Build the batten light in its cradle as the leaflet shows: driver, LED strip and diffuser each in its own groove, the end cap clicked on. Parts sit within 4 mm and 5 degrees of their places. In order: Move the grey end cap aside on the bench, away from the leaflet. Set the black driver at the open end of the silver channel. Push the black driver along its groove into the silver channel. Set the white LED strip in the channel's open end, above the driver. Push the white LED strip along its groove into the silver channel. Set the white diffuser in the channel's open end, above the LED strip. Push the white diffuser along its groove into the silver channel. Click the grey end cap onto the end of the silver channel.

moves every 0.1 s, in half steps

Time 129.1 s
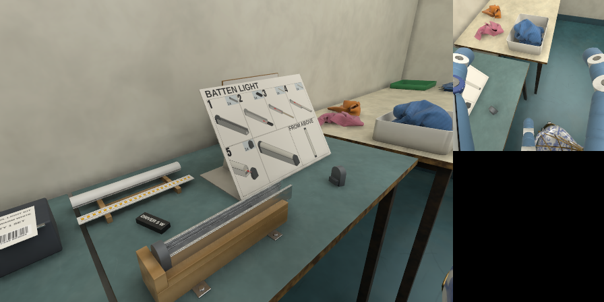C523 R604486363549554569554543428142t500418647i571541647m429541647e630438263

hold
R495504505500502500500t500506500i495497500m505497500
R488510516499506502500t500512500i490494500m510494500
R473522532498516507500t500511500i490494500m510494500
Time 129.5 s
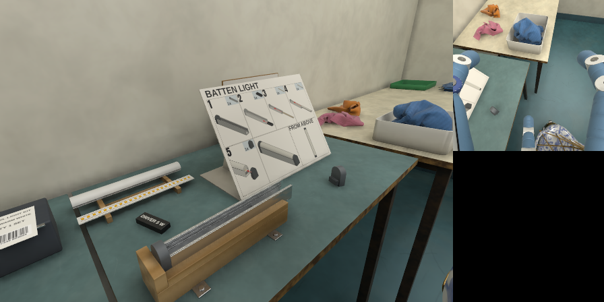C523 R603488365550555567551544426129t500427647i563536647m437536647e628437265

R459536550497526511500t500509499i491495499m509495499
R452554560499532519500t500506500i491495500m509495500
R454570562502538532500t500505500i490495500m510495500
R467584548507542550500t500506500i490494500m510494500
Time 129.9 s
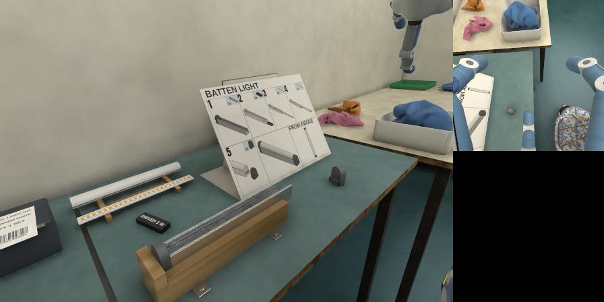C523 R594501376555564553522550416106t500436647i552530647m448530647e607432280

R485594529513544565500t500507500i490494500m510494500
R489602520516548570500t500508500i490494500m510494500
R481610522513556567500t500508500i490494500m510494500
R467612531508562556500t500508500i490494500m510494500
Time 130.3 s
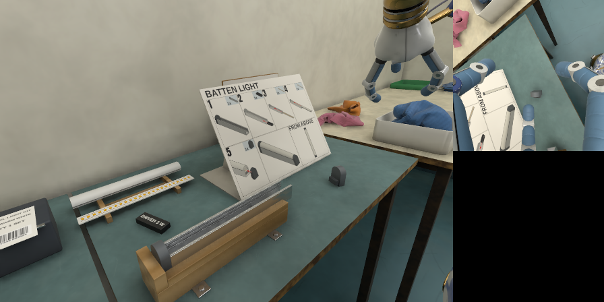C523 R590523381539582542465555424081t500446647i540523647m460523647e599433289

R458612538505566542500t500508500i491495500m509495500
R452608539503572526500t500508500i495497500m505497500
R445604543502576514500t500511500i497498500m503498500
R447598543503570505500t500504500
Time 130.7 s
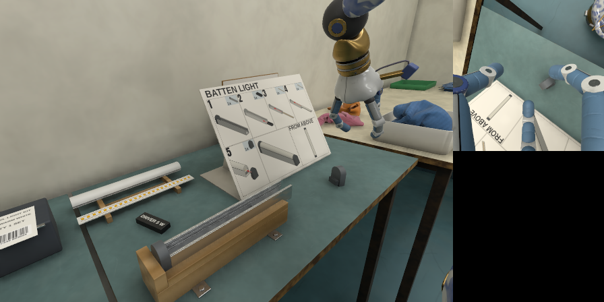C523 R579546389543588522424548457063t500457647i533519647m467519647e579442310

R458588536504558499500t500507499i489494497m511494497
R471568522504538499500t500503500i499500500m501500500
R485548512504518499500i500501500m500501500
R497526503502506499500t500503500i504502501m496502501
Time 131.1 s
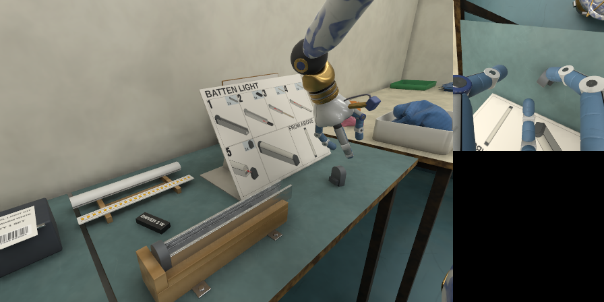C523 R575559393549586513417551478056t500461647i530518646m470518646e566455324

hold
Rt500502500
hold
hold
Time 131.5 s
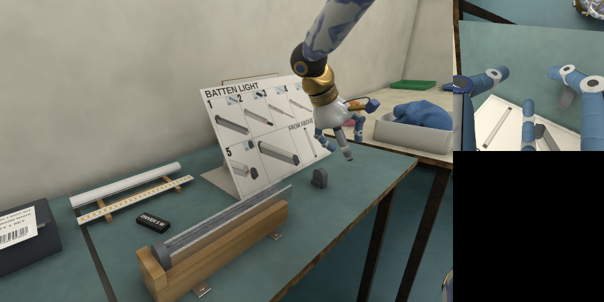C523 R574559393549586513417550478056t500463647i531518647m469518647e566456324

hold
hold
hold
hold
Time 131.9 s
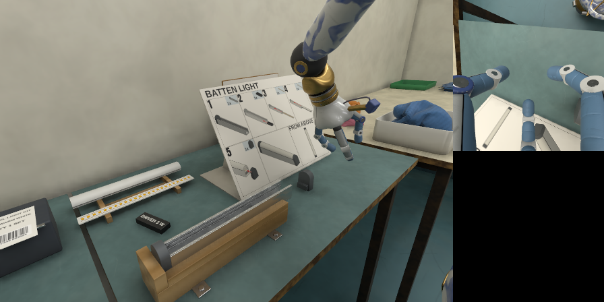C523 R574559393549586513417550478056t500463647i531518647m469518647e566456324

R489498499501496502500
R477496498501490502500
R458492497500482500500
R443488494500474500500
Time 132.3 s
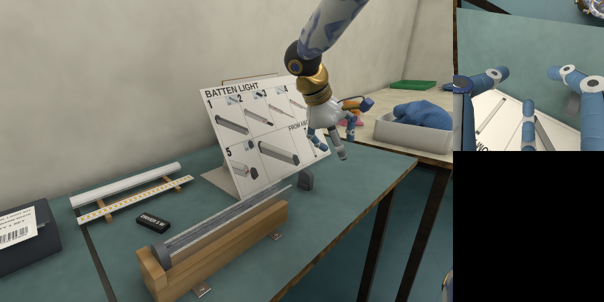C523 R568558393547587517419550470056t500463647i531518647m469518647e565455323

R441484495500472500500e485492475
R447484495501474502500
R460494496500482500500
R477506498500488500500
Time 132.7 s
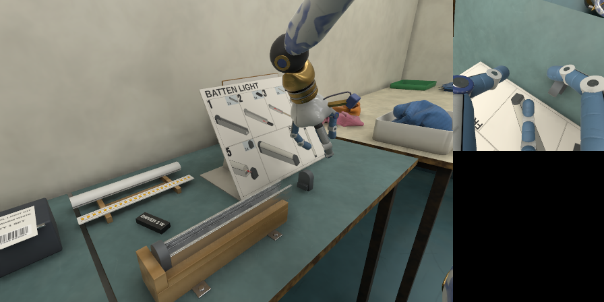C523 R558556392543587525425550457056t500463647i531518647m469518647e563454319

R487516499500492500500
R496520499
R498514501
hold
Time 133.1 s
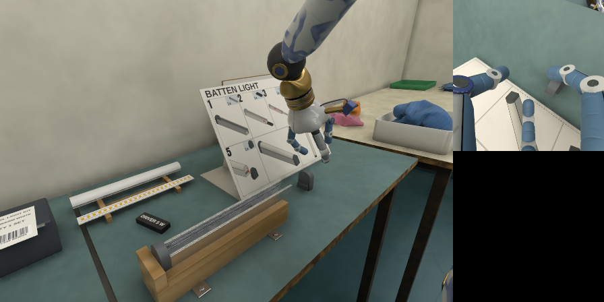C523 R557560392543587526426550455056t500463647i531518647m469518647e561456319

R502500499
hold
R499500498500498500500
R493506496500490500500
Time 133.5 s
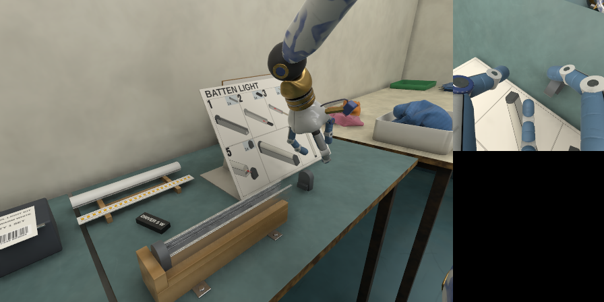C523 R557560392542587526426550454056t500463647i531518647m469518647e561455319

R487516489500482500500
R484530488500478500500
R484544488500480500500
R490554494500488500500
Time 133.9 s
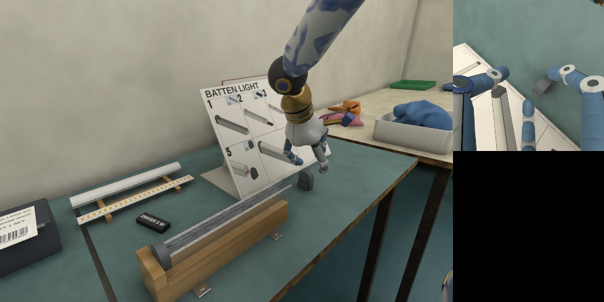C523 R553567390538587532433550444057t500463647i531518647m469518647e559456318

R497560497
R500548500
R502534499m499501500
R502516499
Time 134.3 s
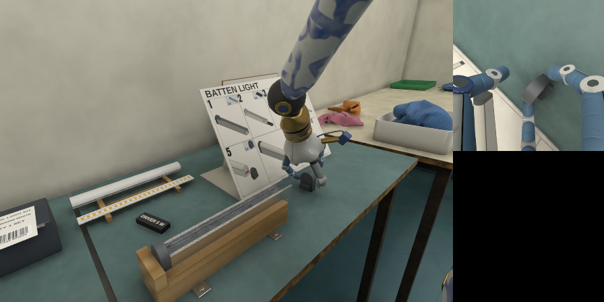C523 R553576390538587532434550444057t500463647i531518647m468518647e555461321

hold
R500500500
hold
R500496500
R500484500
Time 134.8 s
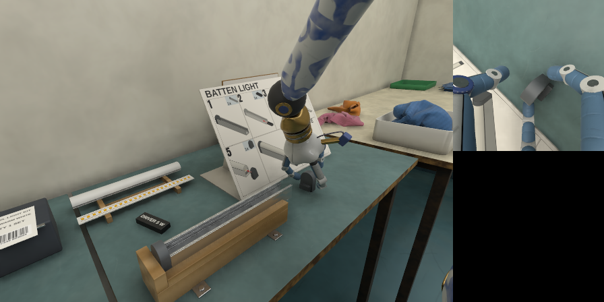C523 R553576390538587532434550444057t500463647i531518647m468519647e555462321

R500470500
R500456500
R500448500
R501444502
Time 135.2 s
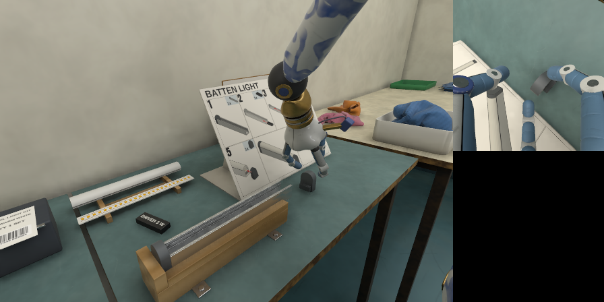C523 R553567390538587532434550444057t500463647i531518647m468519647e559457319

R499446502501498498500
R495456505
R493468506
R497494503500500500500
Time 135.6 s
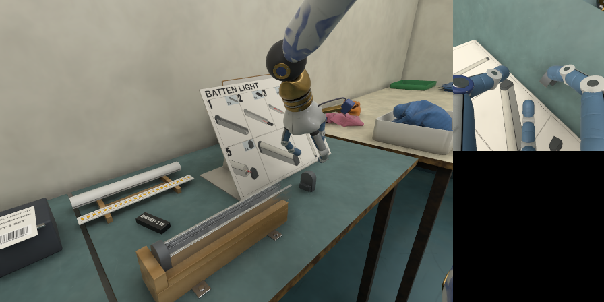C523 R552558391538586533435550444057t500463647i531518647m468519647e562453316

R500516500
R500518500
hold
hold
hold
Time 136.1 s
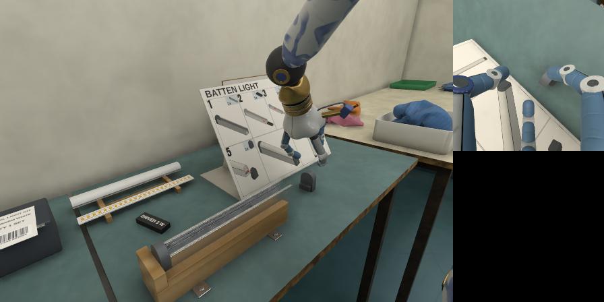C523 R552561391538586533435550444057t500463647i531518647m468519647e561454317

R500508500500502500500
R502520499498504501500
R502538499498504501500
R500550500
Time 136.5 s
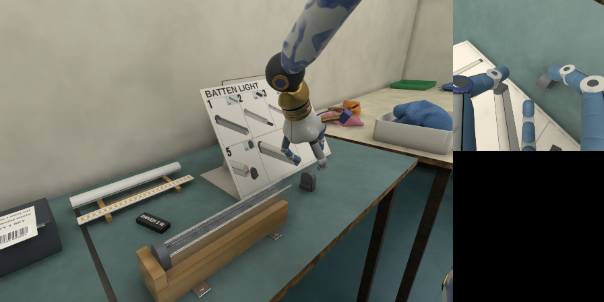C523 R553565391539587531433550445057t500463647i531518647m468519647e559456319

R498552499
R499544498
R500532500
R500524500
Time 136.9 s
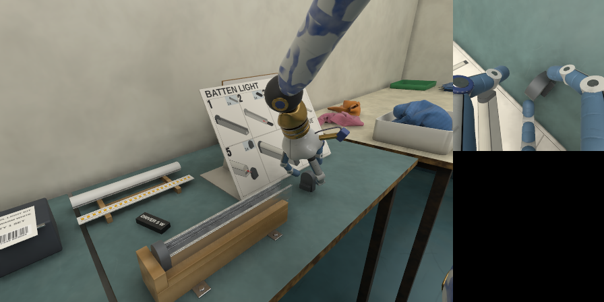C523 R553575390539587531433550445057t500463647i531518647m468519647e556462321

R500512500
hold
hold
hold
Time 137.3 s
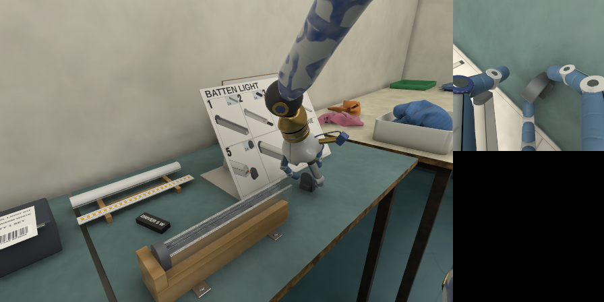C523 R553576390539587531433550445057t500463647i531518647m468519647e555462322

R501498502502498501500
R501496502502496501500t500503500i498499500m502499500
Rt500508500i493496500m507496500
Rt500512500i490494500m510494500
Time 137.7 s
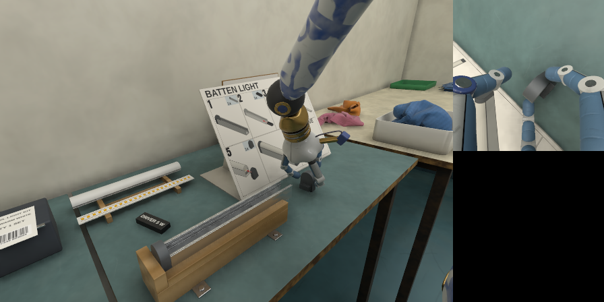C523 R553576391538587533434550444048t500469647i527516647m471516647e555462321

R500500500t500512500i490494500m510494500
Rt500511500i490494500m511494500
Rt500501499i496498498m504498498
Rt500506496i486494493m514494493
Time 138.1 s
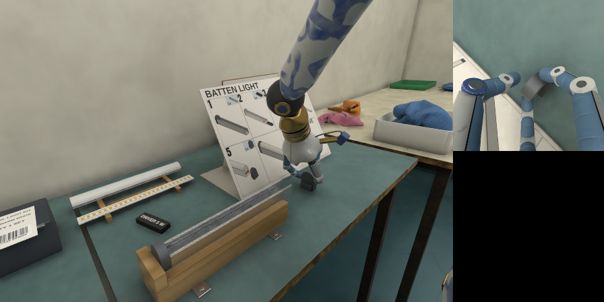C523 R553576391538587533434550444034t500479646i524511647m476512647e555462321

Rt500514491i475488485m525488485
Rt500519489i469485480m531485481
Rt500513493i470488482
R500498500t500509496i470491483
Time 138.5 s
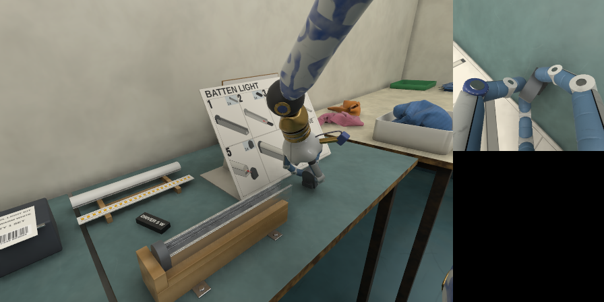C523 R553576391538587533434550444023t500488640i523505644m477507645e555462321

R500492500m530490483
R500482500
R500468500i469491483
R500458500
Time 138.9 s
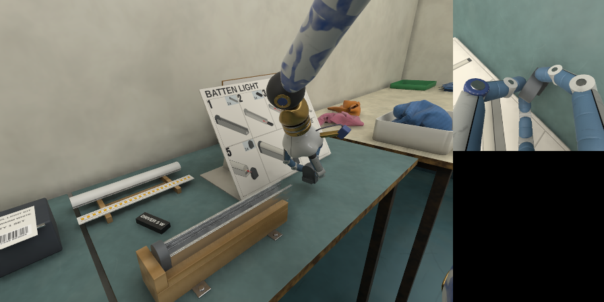C523 R553571391538587533434550444023t500488641i522505645m477507645e557460320

R500460500
R500470500i469492483
R500482500
hold
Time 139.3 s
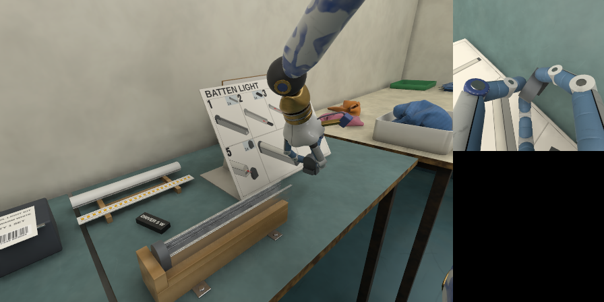C523 R553566391538587533434550444023t500488641i522506645m477507645e560456318

Rm531491483
hold
R501500498t500508495
R508502492499502502500
R516504483495502505500
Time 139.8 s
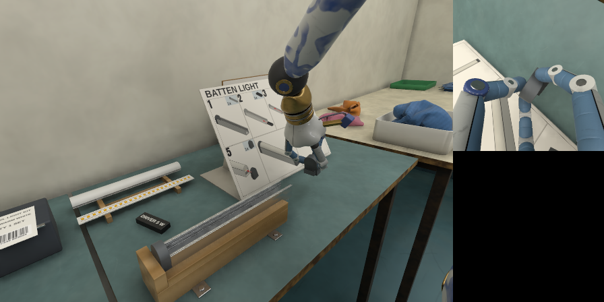C523 R553566390537587532433549444023t500488641i522506645m477507645e560456318

R535510466492504508500i469493483
R549512450488506511500
R555512442487508514500i468493483
R553510443488510516500
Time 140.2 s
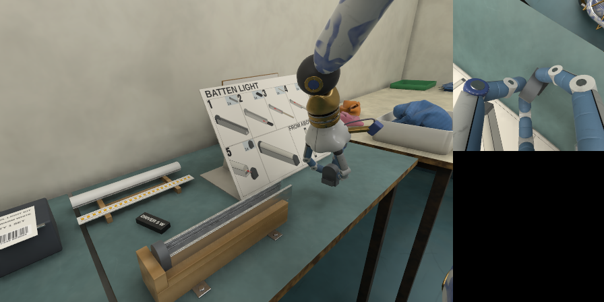C523 R563569379530592524427538444023t500488640i522506645m477507645e567450317

R542512456488508511500m532492482
R529514470491506506500
R514520484495502503500t500507496e501504504
R506524492i468493482e491510506
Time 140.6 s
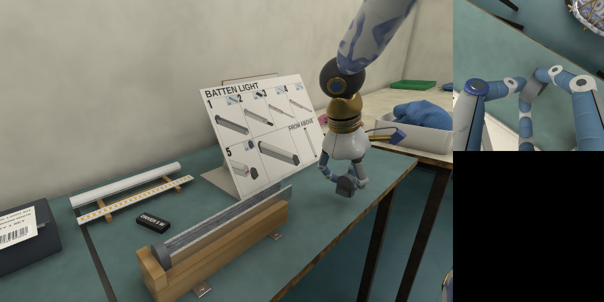C523 R568572373526595519423532445023t500488640i522506645m477507645e572448316

R502516499498500501500e491508506
hold
R500500500
hold
hold
